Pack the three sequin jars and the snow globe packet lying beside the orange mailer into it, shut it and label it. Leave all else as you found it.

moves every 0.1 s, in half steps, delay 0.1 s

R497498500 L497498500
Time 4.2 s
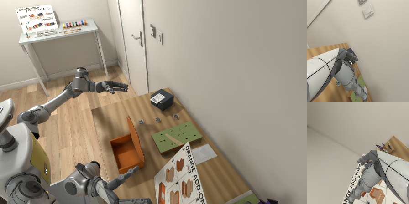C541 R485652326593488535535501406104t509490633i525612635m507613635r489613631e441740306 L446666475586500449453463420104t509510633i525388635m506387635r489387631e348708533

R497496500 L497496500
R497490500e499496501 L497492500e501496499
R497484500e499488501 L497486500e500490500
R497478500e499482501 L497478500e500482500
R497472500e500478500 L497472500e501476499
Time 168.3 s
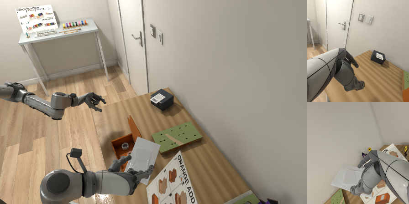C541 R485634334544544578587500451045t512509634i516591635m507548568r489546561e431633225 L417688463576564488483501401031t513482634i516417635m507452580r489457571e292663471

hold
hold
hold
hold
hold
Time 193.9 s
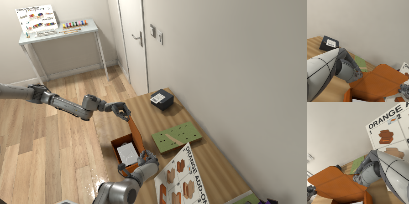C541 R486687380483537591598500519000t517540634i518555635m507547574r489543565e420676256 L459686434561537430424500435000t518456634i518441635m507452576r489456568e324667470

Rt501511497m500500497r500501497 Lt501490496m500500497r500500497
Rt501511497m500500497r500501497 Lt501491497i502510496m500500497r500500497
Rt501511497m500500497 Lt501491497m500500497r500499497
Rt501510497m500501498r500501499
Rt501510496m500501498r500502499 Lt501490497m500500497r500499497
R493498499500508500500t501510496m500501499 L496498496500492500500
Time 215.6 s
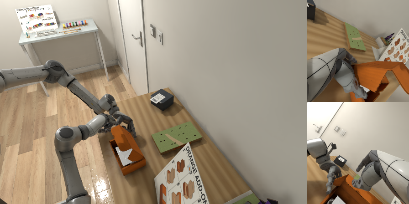C541 R444674411539584538561446558017t515528634i517573636m507547580r489543571e436671295 L454709425504536407407466483068t509506633i516392635m507452581r489457571e355637480

R526502519485514516500
R520502514489512512500
hold
R500498500
hold
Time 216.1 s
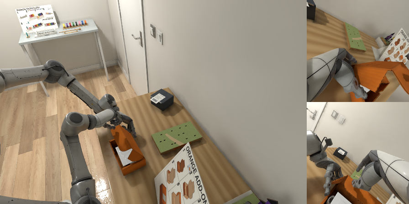C541 R449675415532591525572459557017t515528634i517573636m507547580r489543571e437668307 L454709425504536407407466483068t509506633i516392635m507452581r489457571e355637480

hold
R500508497 L487498493500492500500
R500518497 L479498491500484500500
R497526497497500503500 L483498492
R497532497494500506500
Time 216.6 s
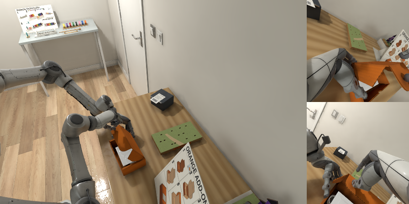C541 R449678415532591525572460557016t515528634i517573636m507547580r489543571e437669307 L451709424510536407409466477068t509506633i516392635m507452581r489457571e350639482

R503534497493500510500
R506532500492500511500e503498506 L500500497
R507524501488500516500e509488514
R507518504483500523500t500498501e510484524
R507514504479500527500t500498501e510480529
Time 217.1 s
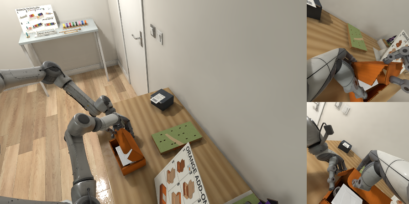C541 R450686415521597516576474560016t515528634i517573636m507547580r489543571e436669308 L451709424510536407409466477068t509506633i516391635m507452581r489457571e349639482

R507514504479500527500e511480532
R509516503479500527500
R506518500482500522500
R494518494496500504500 Li500501500
R484522488510500487500i500497499
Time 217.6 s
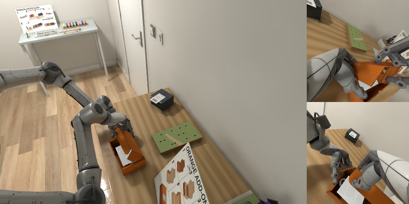C541 R451690416499600499579502562020t514526635i516576636m507547580r489543571e439664316 L451709424510536407409466477068t509506633i516391635m507452581r489457571e349639482

R478528482518500478500t500501500i500495499
R476534482518500476500t500502500
R476538482517500477500t501509498i502490498
R477544483517500480500t501510498m500499500r500500498
R483542486511500488500t501508498m500498500r500501497
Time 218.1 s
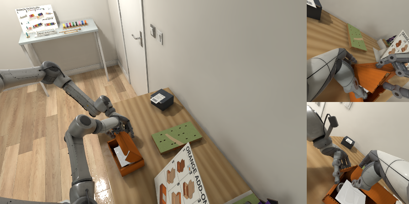C541 R447692414520597515576475560020t515528634i516578635m507549577r489543571e434671308 L451709423510536407409467477067t509506633i516392635m507452581r489457571e349639482

Rt500507499i501492499m500498501e491512483 L501498499
Rt500505499
R493538493t500504499m500497502
Rt500504499
Rt500504499
hold
L503500500
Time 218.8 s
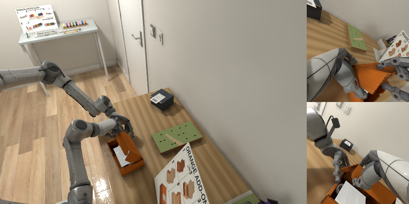C541 R446692414524595518575470559019t516532633i516581636m507552575r489544568e433672305 L451709424510536407409467477068t509506633i516392635m507452580r489457571e349639482

hold
L501498499
Lt500499501
hold
R490546490503500497500
R483560486514500486500
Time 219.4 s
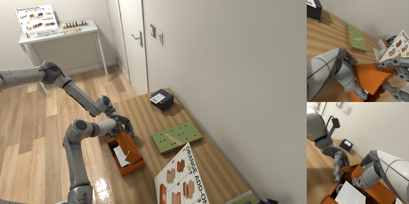C541 R446692414524595518575470559019t516532633i516581636m507552576r489544568e433672305 L451709424510536407409467477070t509508633i516392635m507452581r489457571e349639482

R478566485515500484500 Lt501496501
R504498499497500503500e506494506 L501500499
R513494504490500513500t499502499i502481497m500494501r500500499 Lt501496500
Rt500505499
Rt500506499m500498499 L499496496
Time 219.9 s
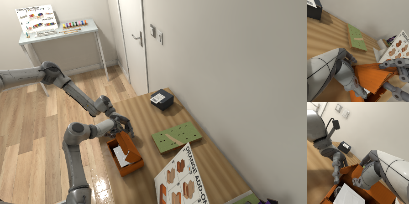C541 R446692414530593522573463558016t516532633i516579636m507549576r489544568e432673304 L451709424510536407409466477067t509505634i516392635m507452580r489457571e349640482

Rt500507498i501488498r500500499
R494506494t500508498i501486498m500499498
R493510493503500497500t500509497i502485497r500500499 Lt500501500
R489512492504500493500t500510498i502484497m500499498r500500498
R486514489504500493500t500510497i503483496m500499498r500501498
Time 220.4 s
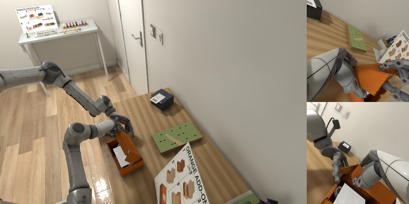C541 R446692414531592522573462557014t516534633i516578635m507548574r489544566e432674303 L451709424510536407409467477066t510505633i516392635m507452581r489457571e349639482

R486516489506500494500t500510497i503482496m500500498r500501498
R486518492504500496500t500510497i503481496m500500497r500501498 Lt500499501
R486520492501498496500t500507498i502484497m500500497r500501497
R486522492501498496500t499505499i502485497m500500497
R486524492503498497500t499501500i502487498r500501498 Lt501495501
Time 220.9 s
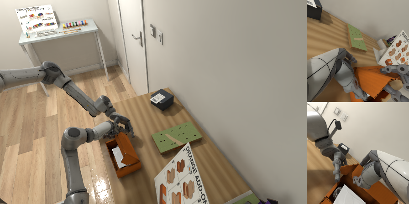C541 R444693412537589526570455555010t517538632i516578636m507550572r489546563e430676301 L451709424510536407409467477071t509510633i516392635m507452581r489457571e349640482

R484526493503498497500t499497501i502490499 Lt501494502
R501498499499500501500t499495501i502491499m500498499 L500498497500500500500t501493502
Ri502489498r500499501
Rt499498500m500498499 Lt501493501
Rt500501500i502493499m500499500
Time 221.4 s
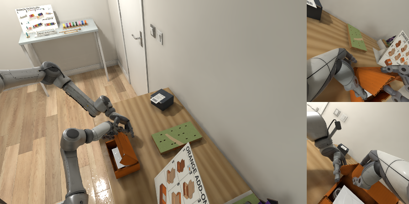C541 R444692412539589526569454555014t516534633i515580636m507549570r489546561e429677301 L451709424510536407408467477068t509507634i516392635m507452581r489457571e348640482

L500498497
hold
Rt500506498i501489498m500499501r500500501 L499500501
Rt501513496i502482496 L493500510
Rt501513496i503481496m500500499r500500499 L489498514500502500500t500499500
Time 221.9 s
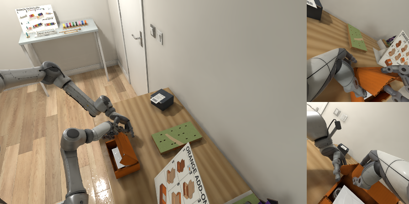C541 R444692412538589526570454555012t516535633i515579636m507548571r489546563e429676301 L451709424510536407408467477065t510503634i516392635m507452581r489457571e348640482

Rt501511497m500501498r500501498 L483498509500506500500t500502500
Rt500505499i503485497m500501498 L482500499500510500500t499503499
Rt499501500i501490498 L484500493501510501500
Rt499497500i500495499r500500499 L490498490501510501500t500502500
Rt499496501i500497500 L493498493
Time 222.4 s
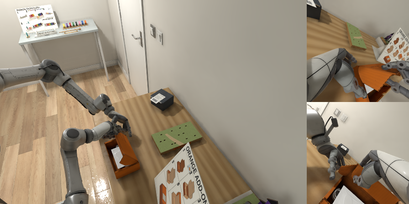C541 R444692412539588526569454555006t517539632i516575635m507549568r489547561e429676301 L447709426504536407407467483066t510505634i516392635m507452580r489457571e348637483

Rt500495501i501498500m500499502r500499501
Rt500495502i501499500m500499503r500499503
Rt500496501m500499504r500499504
Rt500497501m500499505r500499504
Rt500497501i500498500m500500505r500499504 L500500497
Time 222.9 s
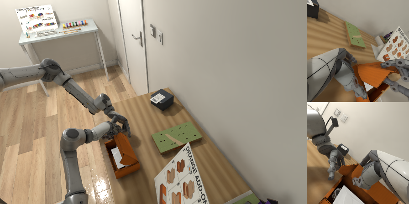C541 R444692412538589526569454555013t516533633i516577636m507547571r489545564e429677301 L446709425502536407407467485068t509506634i516392635m507452580r489457571e349636483

Rt501500500i500497500r500499503
Rt501505499i500493499m500501502r500500501
Rt502505499i501493499m500500499r500501498
Rt502503500i501494499 L499498499
R500494500500502503500t501501500 L490494516
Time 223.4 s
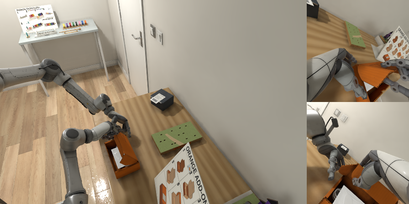C541 R444692412539588526569454555014t516533634i516577636m507547573r489545566e429677301 L446709425502536407407467485068t509506634i516392635m507452581r489457571e349636483

R499482499497504509500t501501500i501496500m500500501 L481490537
R497472500497506511500t501500500m500500502r500499501 L475486546
R496466499497504509500i500497500m500500503r500499502e507488521 L478486540
R494464497499504507500t501501500i500498499m500500503r500499503e510486518 L485490524
R494464494499504504500t501501500
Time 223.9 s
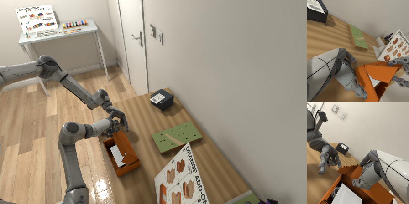C541 R443687412533592523575460553016t515529634i516577636m507547575r489544566e429676304 L442706435503536407407467484068t509506634i516392635m507452580r489457571e345632486

R496460493m500500502r500500502
R494454494501500499500t500499500i500498500
R496454496503500497500t500497500i500498500m500500502r500499503
R494460497501500496500m500500502
R500514497499500501500m500500502
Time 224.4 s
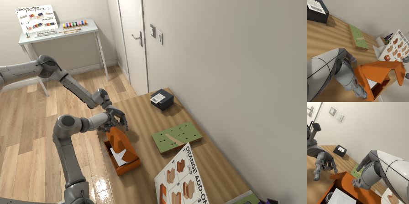C541 R442676411533592523575460552016t515529634i516575635m507547577r489543570e431673308 L441706436502536407407466485068t509506634i516392635m507452580r489457571e344632486

Rm500500502r500500501
R501514496
hold
Rm500501501
R497486497501500499500e509492503
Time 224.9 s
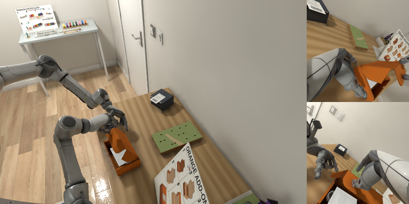C541 R442679411532592522576461553017t515528634i517574635m507546580r489543571e430674307 L441706435502536407407466485068t509506634i516392635m507452581r489457571e344632486

R494466497503500497500e513486510
R496464496501500496500 L499496499
R497480497
hold
L499498496
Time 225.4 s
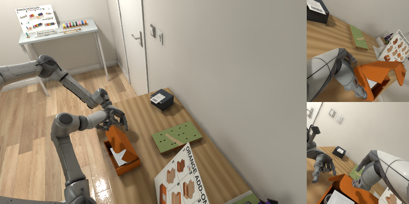C541 R442674411534591523575459552017t515528634i517574635m507547580r489543571e432672309 L441706436502536407407466485068t509506634i516392635m507452581r489457571e344632486

hold
hold
R515500464510502507500t500502500 L486478500501494499500t500499500i500502500
R531500433517504514500t501505500i500496500 L473460502501488499500t501496500i500505500
R542500410523504519500e498514384 L467454499503486497500i500505500
R548502401527504524500t501504500i500496500e490508369 L469456498503484494500t501497500i500505500
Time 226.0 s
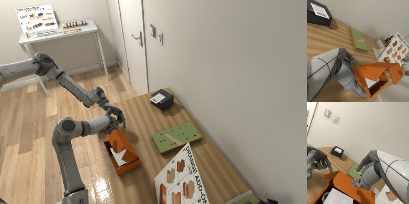C541 R446674403528591530579461548013t515531634i517572635m507547580r489543571e431674300 L438701436508537408408467479063t510503634i516396635m507452581r489457571e339629489

R548508404529506525500t501504500i500496500e479506369 L472456498503480494500t501497500i500505500
R544512417529506525500i500496500 L476460499504478493500t501496500i500505500
R538514429529504525500t501504500i500496500 L482472499507478490500i500505500
R534514436529502525500t500504500i500495500 L490482496508480489500t501497500i500505500
R531518444529502525500i500495500 L496488493508480489500t501496500i500505500
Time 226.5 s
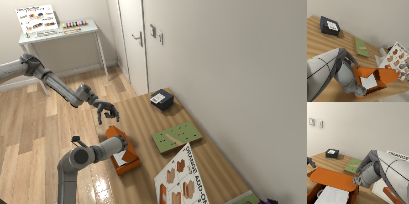C541 R457676382507585553589470535004t516536634i517566635m507547580r489543571e425676267 L433692437528541413412475460054t511498634i516404635m507452580r489457571e319631491

R529524453529504525500t501504500i501495500 L498490493508480489500i500505500
R523526461529504525500t500504499i501495499m500500499 L497492494508478486500t501496500i500505500
R519526471529502525500t502516494i503484494m500500497r500501497e465500458 L497492494508478486500t501496500i500505500
R517530477529500525500t500499500i500499500m499500500r500501500 L497492494508480489500t501496500i500505500
R515532481529500525500t500508497i501492497m500500499r500500499 L500492494508480489500t501496500i500505500
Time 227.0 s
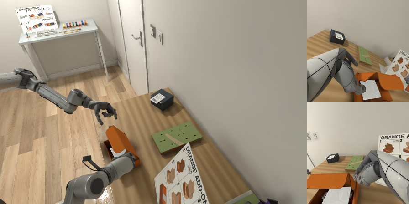C541 R464682372490567573595485528000t518544633i518556634m507547578r489544570e414676249 L433689436548544424419489442044t512492634i516412635m507452581r489457571e306648483

R514530483527502524500t501518493i503482492m500500497r500500497 L500494494505482489500t501497500i500505500
R512528484526502522500t499497501i499503501m500500501r500499501 L497496494505484491500t501497500i500505500
R508522489520500519500t499500500i500499500r500500502 L497494494505488491500i500505500
R505514491514500514500t500510497i501490496m500500499r500501500 L499496496504490493500t501497500i500505500
R503508494t500498501i500503501m500500501r500500501 Lt501497500i500505500
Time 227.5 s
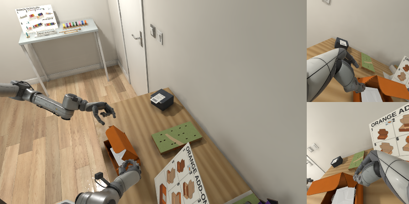C541 R467689369478546586597499526000t517543633i518557634m507547580r489543571e408676244 L433687436562544435428499431036t512488634i516419636m507452580r489457571e299662473

Ri499504501 L500498497t501496500i500505500
Lt501496500i500505500
Lt501496500i500505500
Lt501496500i500505500
Lt501495500i500505500
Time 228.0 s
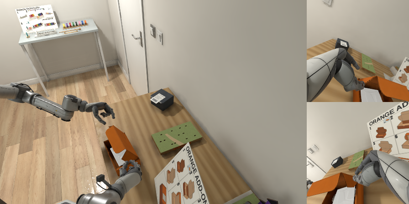C541 R467690369477544587597500525000t517541634i517560635m507547580r489543571e408676243 L434688436563544436429500430026t513482634i517427636m507453580r489457571e299664471

R497498500 L497498500t501495500i500506500
R499498501 Lt501495500i500506500
L496498499t501496500i500506500
Lt500496500i500506500
Lt501496501i501505500
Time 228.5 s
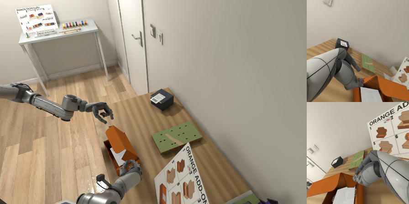C541 R467690369477544587597500525000t517541634i517560635m507547580r489543571e408676244 L433687436563544436429500430015t514475634i517435636m507452580r489457571e298664471

Lt501496501
L499500499t501495500i500502500
Lt501493500
Lt501493500
Lt501494500
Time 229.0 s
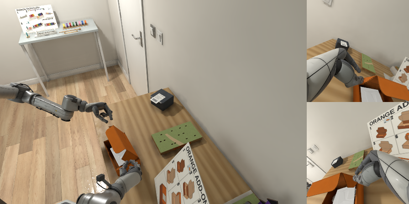C541 R467690369477544587597500525000t517541634i517560635m507547580r489543571e408676244 L433688436563544436429500430005t516468635i517440636m507452580r489457571e298664471

Lt501494500
R496500501 L501500496t501494500
R495504509 L505502491t500494498i501506498m500500499
R493506513 L511506486t500498500i500501500m500501500
R493508516 L512508484i500499500
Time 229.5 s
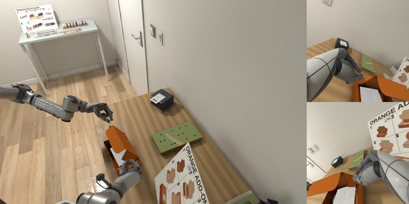C541 R467690370477544587597500525000t517541634i517560635m507547580r489543571e407677245 L434688435563544436429500430000t517458634i518443635m507453580r489457571e299665470

R493508516500502500500 L512506484
R493506516 L512506484
R492506514 L511506486
R493508516 L510508484500502500500
R495506514 L510506484e518504498
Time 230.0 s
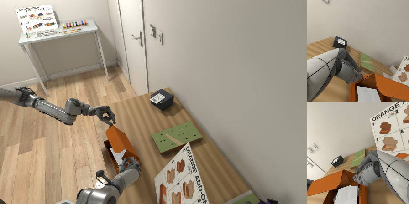C541 R465693375478544587597500525000t517541634i517560635m507547580r489543571e405681249 L438691431563544436428500430000t517459635i518440636m507453580r489457571e303669467

R497498511 L505502489e513502501
R500492511 L501498490
R502490510 L500496489
R502490507 L501496487
R499492507 L501498482
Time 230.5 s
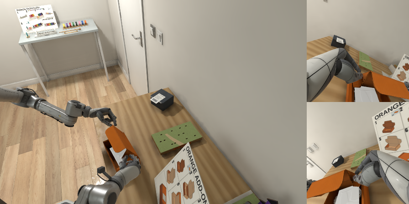C541 R465692378478544587597500525000t517541634i517560635m507547580r489543571e406683253 L440691428562544435428500431000t517458634i518440636m507453580r489457571e305670467

R496496507 L499500475t500501500
R489500509 L499502472
R485502510t500498501 L501504473t500502500
R483502509 L501504476t499504501
R485502510 L501504479
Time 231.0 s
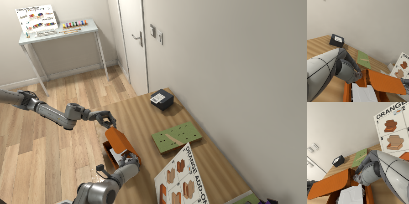C541 R464693380478544587597500524000t517541634i517562636m507547580r489543571e405684255 L440692423562544436428500430000t517457634i517440636m507453580r489457571e307673464

R482502513503500500500 L502504477t499504501
R485502513i501496499 L502504480
Rt500501500 Li500501500
R497500500i500499500
hold
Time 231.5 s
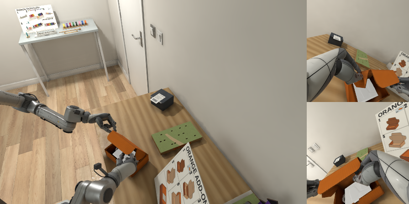C541 R461693382479543588597500524000t517540635i518560635m507547580r489543571e402686257 L440693419562544435428500431000t517461635i517440636m507453580r489457571e307675461

Ri500501500 Lt500500501
R498500490 Lt500499500
R499500472
R501500456
R502502449 Lt500499500
R493496449499500499500
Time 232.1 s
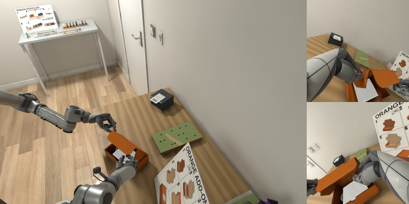C541 R462693377479543587597500524000t517541635i518560635m507547580r489543571e402684252 L440693419562544435428500431000t517460635i517441636m507453580r489457571e307675461

R476482452496502496500e482482455
R455466463493502490500
R436450483488502483500
R435446504484500479500
R455460526483494475500
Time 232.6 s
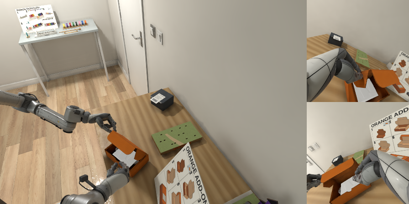C541 R453687366483550585597494522000t517541635i518561635m507547580r489543571e394682242 L440693419562544435428500431000t517459635i517441636m507453580r489457571e307675461

R478474540481488473500 L500500500
R490484545480484475500
R491488544480484475500
R491490544480484475500
R488488544481484473500e566484538
